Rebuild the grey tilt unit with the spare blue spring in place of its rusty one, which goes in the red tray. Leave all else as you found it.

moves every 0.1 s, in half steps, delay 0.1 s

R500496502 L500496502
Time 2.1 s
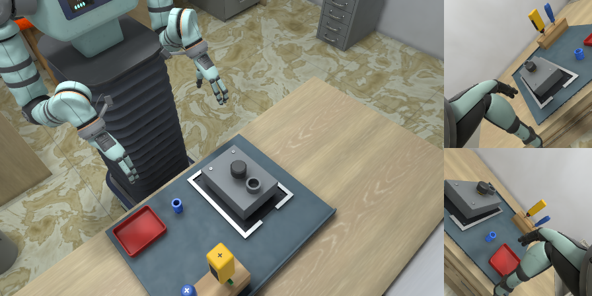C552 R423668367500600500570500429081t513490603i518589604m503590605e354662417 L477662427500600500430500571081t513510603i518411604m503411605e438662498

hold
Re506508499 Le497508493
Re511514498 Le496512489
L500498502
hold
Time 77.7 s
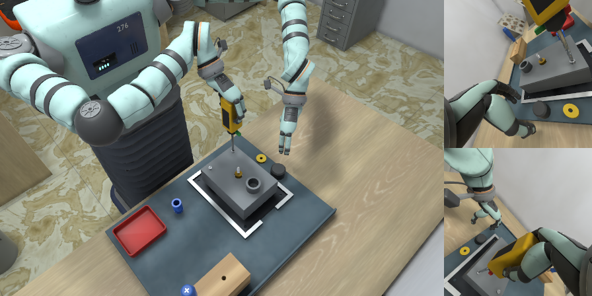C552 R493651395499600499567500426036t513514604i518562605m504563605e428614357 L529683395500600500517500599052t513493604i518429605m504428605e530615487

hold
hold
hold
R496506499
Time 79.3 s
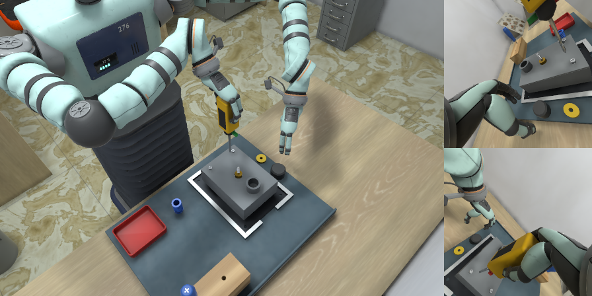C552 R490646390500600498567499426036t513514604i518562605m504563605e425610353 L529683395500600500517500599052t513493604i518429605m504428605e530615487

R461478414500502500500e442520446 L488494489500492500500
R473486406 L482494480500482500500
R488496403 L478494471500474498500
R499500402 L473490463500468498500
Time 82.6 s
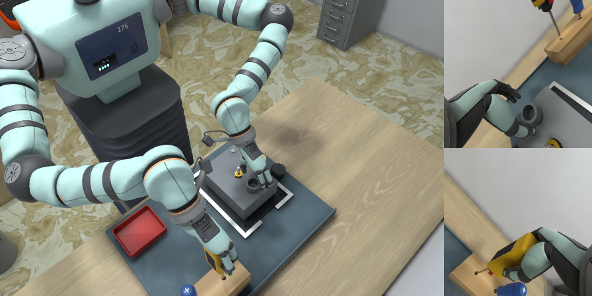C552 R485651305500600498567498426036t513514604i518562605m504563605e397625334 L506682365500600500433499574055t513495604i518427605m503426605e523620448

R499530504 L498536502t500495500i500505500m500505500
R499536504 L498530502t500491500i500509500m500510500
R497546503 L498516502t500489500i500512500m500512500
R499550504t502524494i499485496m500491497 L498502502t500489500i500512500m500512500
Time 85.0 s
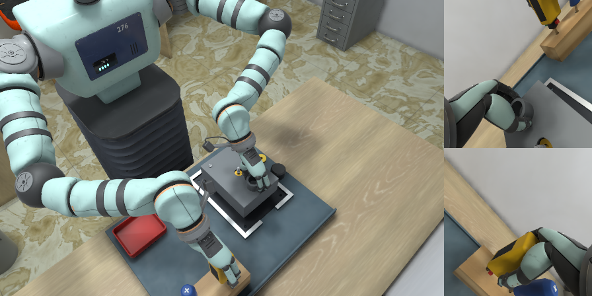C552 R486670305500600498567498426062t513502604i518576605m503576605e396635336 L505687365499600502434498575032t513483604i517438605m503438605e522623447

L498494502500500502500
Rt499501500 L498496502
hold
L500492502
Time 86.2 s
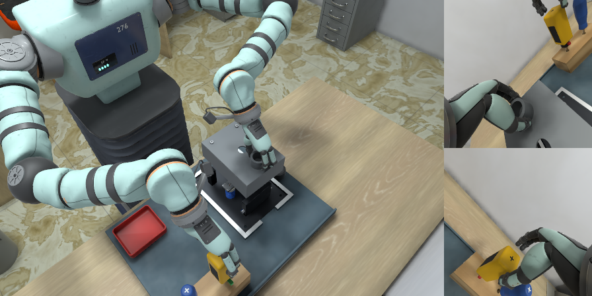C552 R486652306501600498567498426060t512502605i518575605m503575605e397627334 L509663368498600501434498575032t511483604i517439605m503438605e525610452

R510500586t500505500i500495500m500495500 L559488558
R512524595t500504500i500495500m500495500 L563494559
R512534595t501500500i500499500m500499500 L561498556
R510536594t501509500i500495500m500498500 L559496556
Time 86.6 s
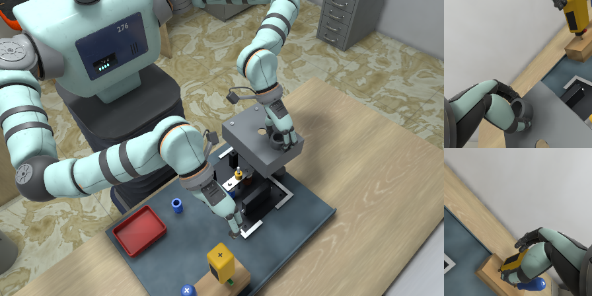C552 R489654325500600499567499426047t513509605i518568605m503569605e400629335 L523661380498600501434498575032t511483604i517439605m503438605e529607467

R508536594502500500500t500501500i500499500m500498500 L559496558
R510536596t500505500i500496500 L559496556
R510534596t499499500i500501500 L556496553t504470489
R510536594502500500500t500501500i500499500m500498500 L549496548
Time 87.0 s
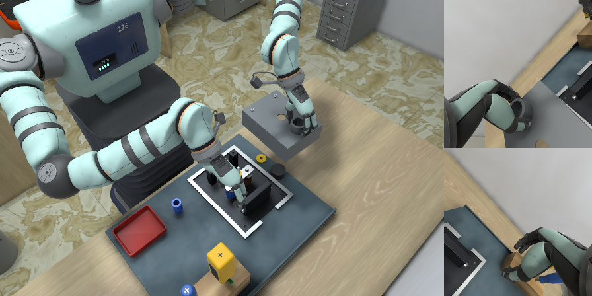C552 R492663347500600499567499425040t513513605i518565605m503567605e405635340 L537661393498600501434498575032t511483604i517439605m503438605e530606482

R509538590t500503500i500498500 L539494537
R508542586t500500499i500499500 L527494526
R508542575 L511496515502498498500
R507540563t500499500 L501496504
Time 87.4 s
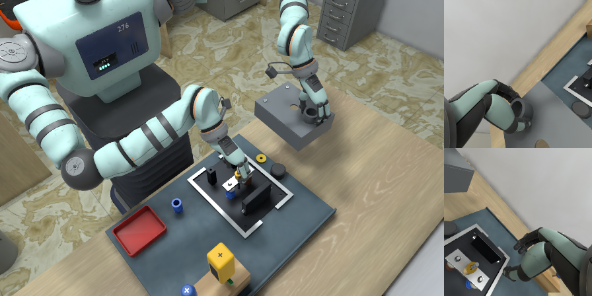C552 R494672366500600500567500425038t513515604i518564605m503566605e412641348 L545661400498600502434498575032t511483604i517439605m503438605e530605491

R505530544 Lt505470489
R502520529
R500510518
R498504510
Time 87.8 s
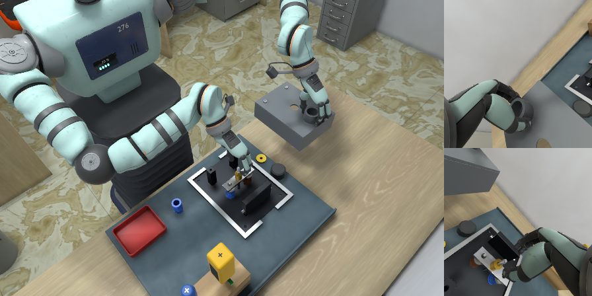C552 R496679375500600500567500425039t513514605i518565605m503566605e416645354 L545661400499600502433497575032t512483604i517439605m503438605e529605491

R497500503
hold
hold
hold
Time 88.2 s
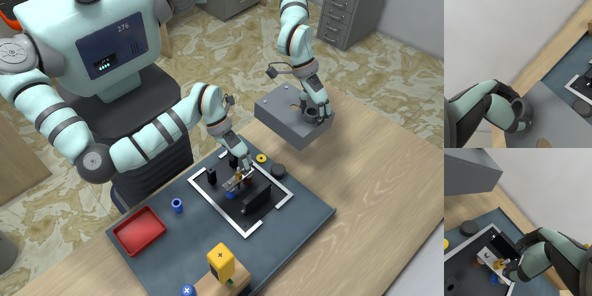C552 R496680376500600500567500426039t513514605i518565605m503566605e416645355 L545661400499600502433497575032t512483604i517439605m503438605e529605491

hold
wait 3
L496494499
L494494499
hold
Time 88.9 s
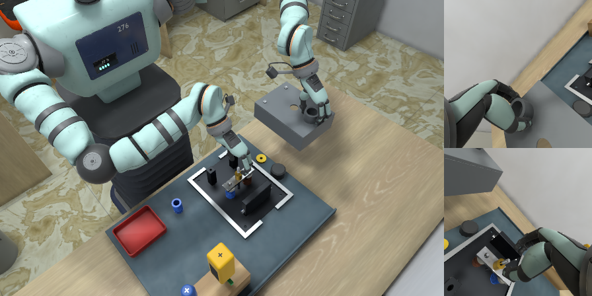C552 R496680376500600500567500426039t513514605i518565605m503566605e416645355 L545661400499600502433497575032t512483604i517439605m503438605e530605491

hold
hold
R496520499
R496542499
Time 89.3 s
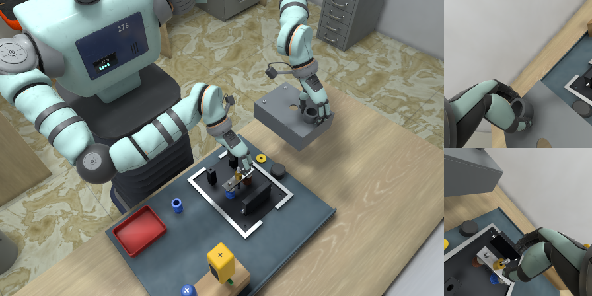C552 R496680376500600500567500426039t513514605i518565605m503566605e416645355 L545661400499600502433497575032t512483604i517439605m503438605e530605491

R496552499e495514505 L496496499
R496554499t500503500i500497500m500497500
R496546499t500508500i500492500m500492500
R498534502t500503500i500496500m500496500
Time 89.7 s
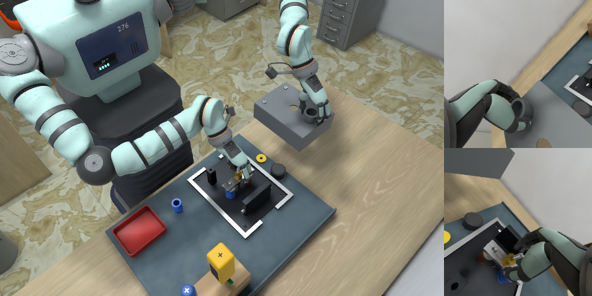C552 R496691376500600500567500425038t513514605i518564605m503565605e415649356 L545661400499600502433497575032t512483604i517439605m503438605e530605491

R498516502t500506499i500497499
R496502501t500501500i500498500m500498500
Rt500504500i500496500m500495500
hold
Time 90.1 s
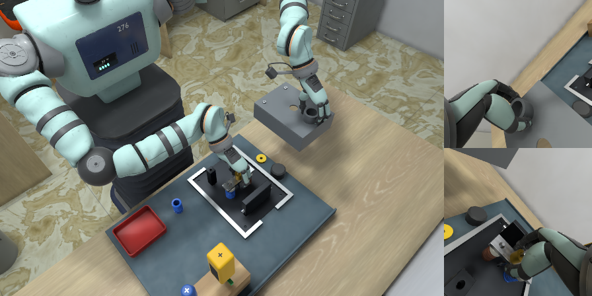C552 R496696376500600500567500426027t513520604i518559605m503560605e414651357 L545661400499600502433497575032t512483604i517439605m503438605e530605491

Rt500502500i500501500m500498500
Rt500506498i500497499m500499499
Rt501512497i500493498m500497499
Rt501516495i500490497m500495498
Rt501514496
R498484500t501515496i499490498m500494498
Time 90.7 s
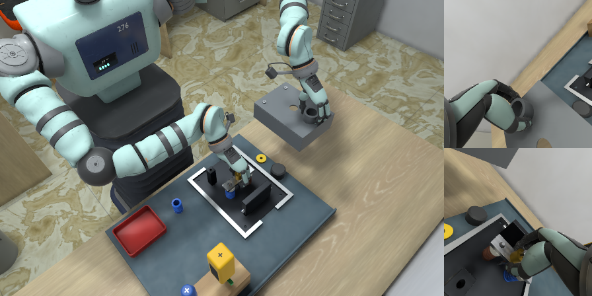C552 R496696376500600500567500426022t513523604i518557605m503557605e414651357 L545661400499600502433497575032t512483604i517439605m503438605e530605491

R498470500
R498456502
R496444501i500490497
R496434501e510474490
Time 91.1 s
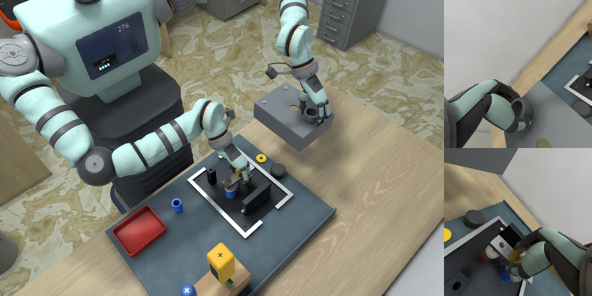C552 R496691376500600500567500426021t513523604i517557605m503557605e415650356 L545661400499600502433497575032t512483604i517439605m503438605e530605491

R492436507e510474492
R473460529e502494498
R452490551
R446514558500502500500
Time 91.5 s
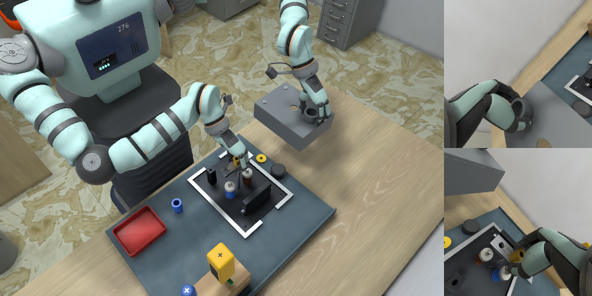C552 R494680379500600500567500426021t513523604i518556605m503557605e416646355 L545661400499600502433497575032t512483604i517439605m503438605e530605491

R452530553
R469540530
R488542510t501511497i500493498m500496499
R496534501t500504499i500498499m500499499
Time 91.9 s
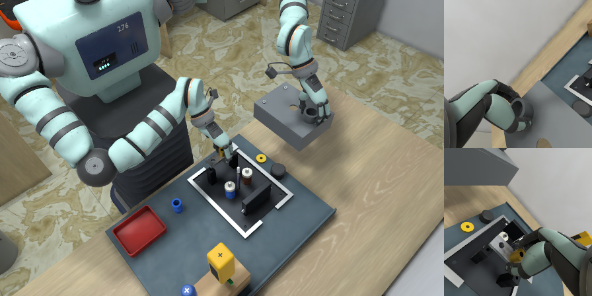C552 R485686389501600500566500425021t513523604i518556605m503557605e413653357 L545661400499600502433498575032t512483604i517439605m503438605e530605491

R498522500t500499500i500501500m500501500
R496508501t500499500i500501500m500501500
Rt500498500i500502500m500502500
Rt500498500i500502500m500502500
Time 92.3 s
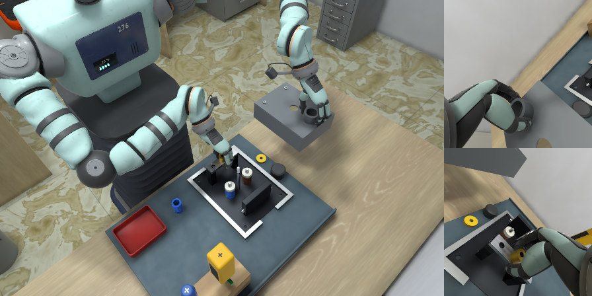C552 R485692389500600500566500425024t513521604i518558605m503558605e412655358 L545661400499600502433497575032t512483604i517439605m503438605e530605491

Rt500494500i500506500m500506500
Rt500493500i500507500m500506500
Ri500505500
hold
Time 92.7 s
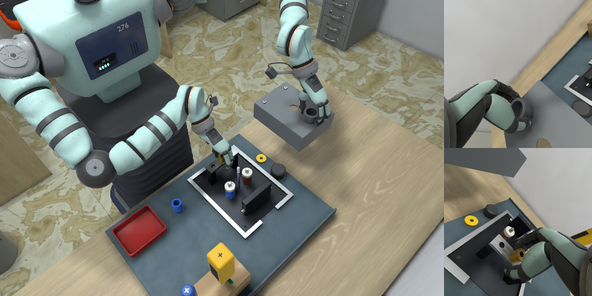C552 R484692389500600500566500425034t513516604i518563605m503563605e412655358 L545661400499600502433497575032t512483604i517439605m503438605e530605491

hold
hold
R500494502
R510480510
R523464515t500498500i500501500m500501500
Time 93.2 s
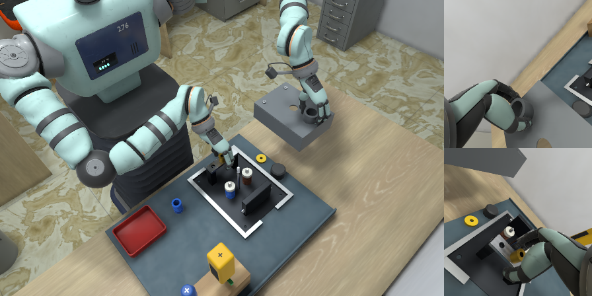C552 R485692389500600500566500425039t513514604i518565605m503565605e412655358 L545661400499600502433497575032t512483604i517439605m503438605e530605491

R538466502
R548476486t500499500
R550488470e524466501
R545500463
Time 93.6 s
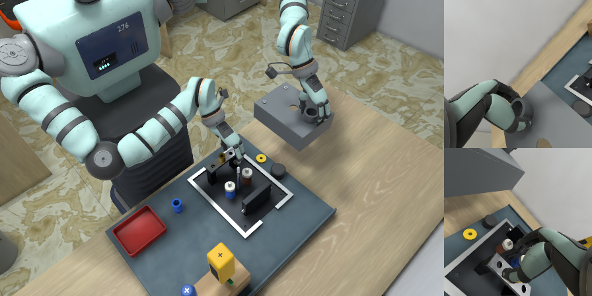C552 R493686389500600500566500425041t513512604i518566605m503566605e418651361 L545661400499600502433497574032t512483604i517439605m503438605e530605491

R533502468
R521500478
R511498486
R504498493
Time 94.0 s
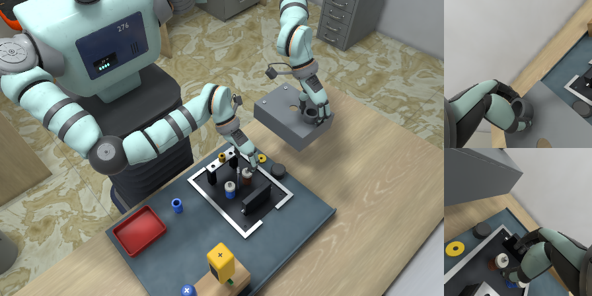C552 R502687382500600500566500425041t513512604i518566605m503566605e421646361 L545661400499600502433497575032t512483604i517439605m503438605e530605491

hold
hold
hold
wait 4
R498518500
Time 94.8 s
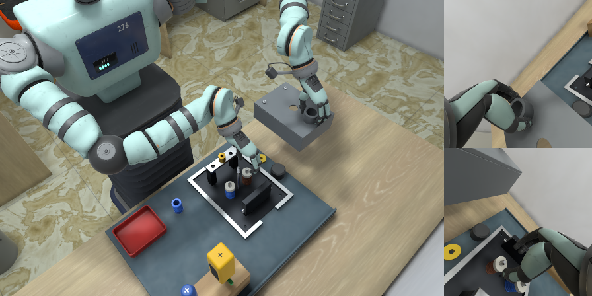C552 R503687382500600500566500425041t513512604i518566605m503566605e421646361 L545661400499600502433497575032t512483604i517439605m503438605e530605491

R498540500
R498550502
R498552502t500503500i500497500m500497500
R498544502t500509500i500492500m500492500
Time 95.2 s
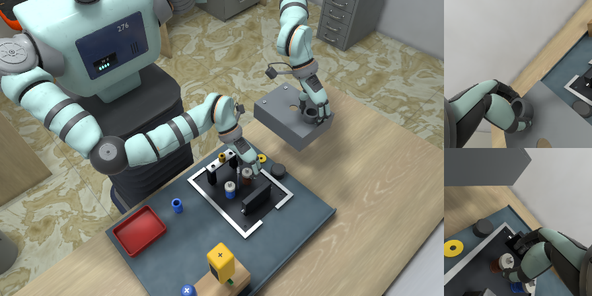C552 R503695381500600500566500425041t513512604i518566605m503566605e421649363 L545661400499600502433497575032t512483604i517439605m503438605e530605491

R498532502t500507500i500493500m500493500
R496516501t500505500i500497500m500499500
Rt500501500i500499500m500498500
Rt500503500i500495500m500495500
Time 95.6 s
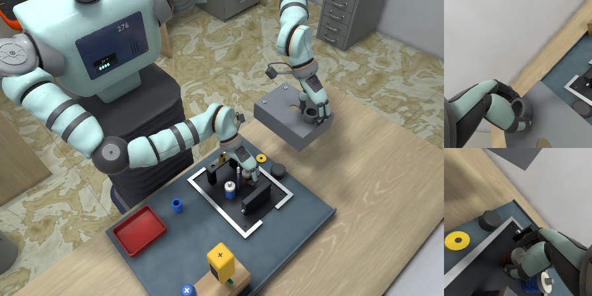C552 R503703382500600500566500425028t513519604i518559605m503560605e420652365 L545661400499600502433497575032t512483604i517439605m503438605e530605491

Rt500504500i500495500m500495500
Rt500504500m500496500
Rm500499499
Rt500509498i499495499m501497499
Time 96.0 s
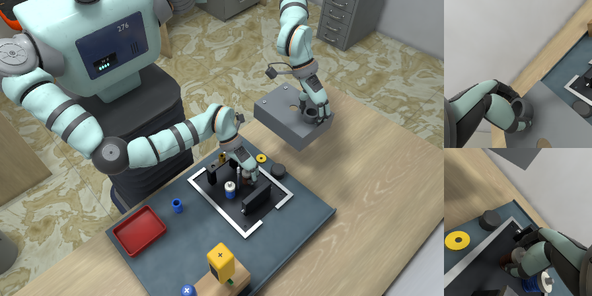C552 R503703382500600500566500425023t513520605i518556606m503556606e420652365 L545661400499600502433497575032t512483604i517439605m503438605e530605491

Rt501515496i499491497m501496498
R498492502t501516495i499490497m500495498
R498470502t502516495i500489497m500493498e506484493
R498448500
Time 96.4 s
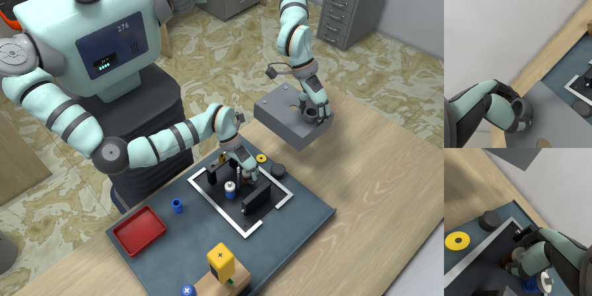C552 R503702382500600500566500425021t513522604i517555605m503556605e420652365 L545661400499600502433497575032t512483604i517439605m503438605e530605491

R496432499
R496422501
R498420502
R494424499e509470488
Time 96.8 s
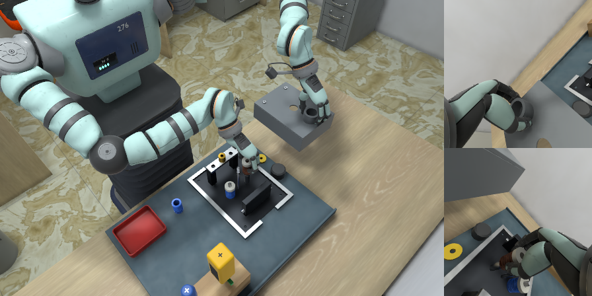C552 R503687382500600500566500425020t513522604i518555605m503556605e421647362 L545661400499600502433497575032t512483604i517439605m503438605e530605491

R478434489e497476475
R458450478e479490465
R433480467
R417508459
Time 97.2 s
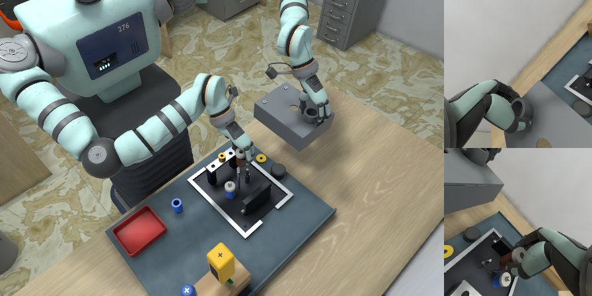C552 R497675378501600500566500425020t513522604i518555605m503556605e420643357 L545661400499600502433497575032t512483604i517439605m503438605e530605491

R411522456
R409524456
R409524458
R411524456
